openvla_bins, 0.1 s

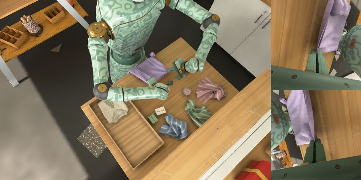R 98 -41 1010, -16 -23 96, 52 81 28, 4. L 231 -133 1049, -48 1 88, -52 -81 -28, 3. Base. Camera 1011, -1 -34 -94

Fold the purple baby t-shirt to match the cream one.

133 135 128 126 129 127 2 133 134 129 126 129 128 7 128 128 128
